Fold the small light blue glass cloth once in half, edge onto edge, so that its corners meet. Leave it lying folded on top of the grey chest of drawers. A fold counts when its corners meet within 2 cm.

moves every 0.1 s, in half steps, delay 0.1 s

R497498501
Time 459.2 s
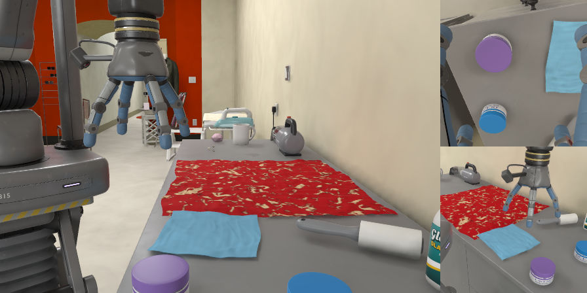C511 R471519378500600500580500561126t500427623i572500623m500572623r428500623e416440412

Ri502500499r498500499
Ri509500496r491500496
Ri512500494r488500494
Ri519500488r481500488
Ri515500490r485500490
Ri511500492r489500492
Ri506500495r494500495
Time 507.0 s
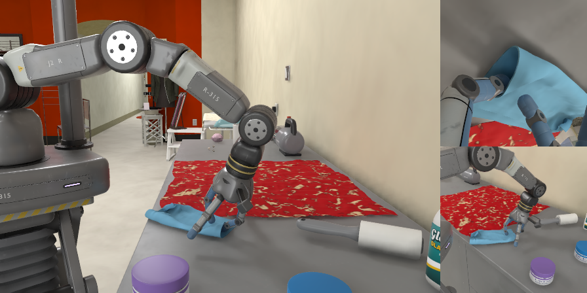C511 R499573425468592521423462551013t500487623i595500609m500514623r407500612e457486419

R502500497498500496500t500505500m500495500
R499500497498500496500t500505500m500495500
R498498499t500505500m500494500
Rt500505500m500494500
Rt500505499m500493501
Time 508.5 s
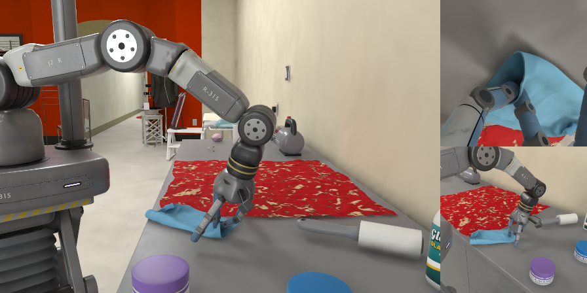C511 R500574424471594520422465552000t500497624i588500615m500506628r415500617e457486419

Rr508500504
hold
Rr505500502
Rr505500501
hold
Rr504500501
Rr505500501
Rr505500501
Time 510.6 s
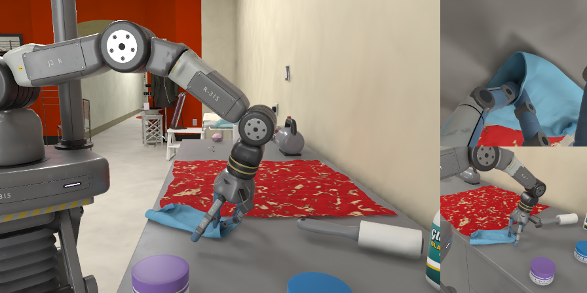C511 R500574424470593519423465552000t500497623i588500615m500506628r440500623e458486420

R497496501491500506500
R497498501488500507500
R497498501490500505500
R497500501493500503500
Rr502500501
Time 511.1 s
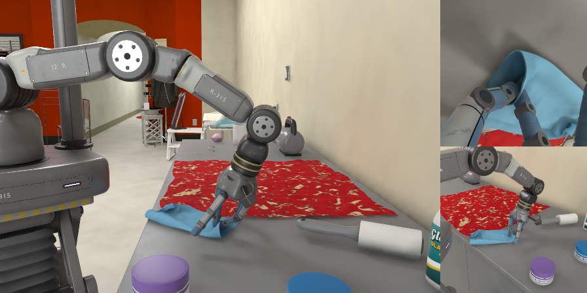C511 R500573424464593510425465556000t500497623i588500615m500506628r440500623e459490422

hold
R498502499499502502500r503500501
Rr504500501
hold
hold
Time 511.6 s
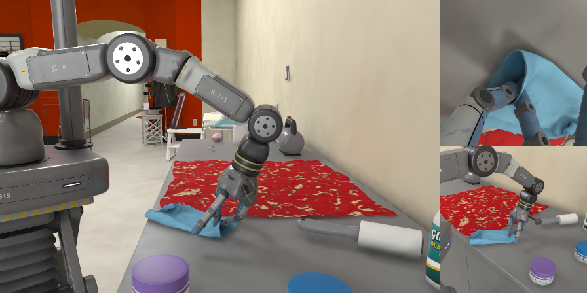C511 R500573424464593510425465556000t500497623i588500615m500506628r441500623e459491422

Rr512500501
Rr516500501
hold
R494502498r512500501
Rr509500500
Rr509500500
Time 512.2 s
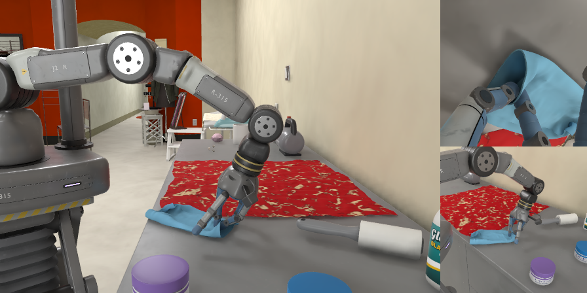C511 R500573424464593510425465556000t500497623i588500615m500506628r453500624e459491422

Rr509500500
Rr509500499
Rr508500499
hold
hold
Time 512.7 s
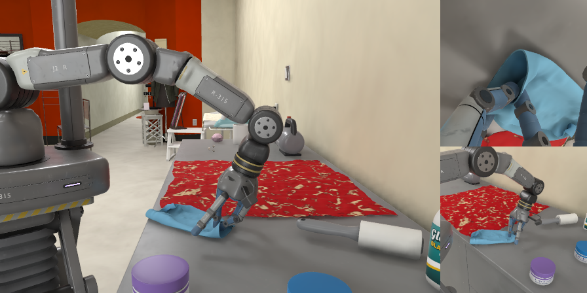C511 R500574424463593509425465557000t500497623i588500615m500506628r464500623e459491422

hold
hold
hold
R496498502
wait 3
R497496498509500494500
R495494497519500489500
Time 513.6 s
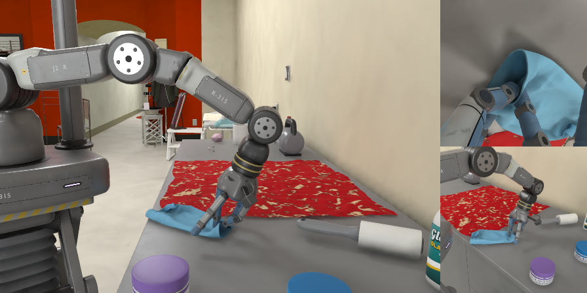C511 R500574424463593509425465557000t500497623i588500615m500506628r466500623e459491423

R495494497523500486500
R497494498521500485500
R497494498521500485500
R495496497520500487500
R497496498513500492500
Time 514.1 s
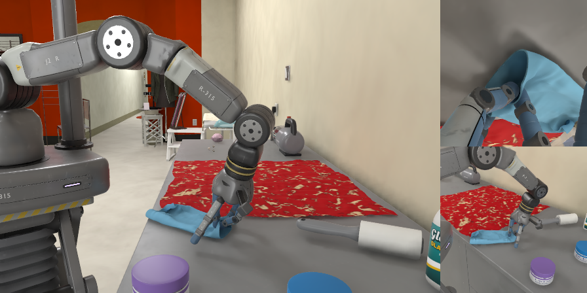C511 R500573424473593525422464550000t500497623i588500615m500506628r466500623e456484417

hold
hold
hold
Ri505500495m500482490r484500501
Rm500507502
Ri505500495r484500500
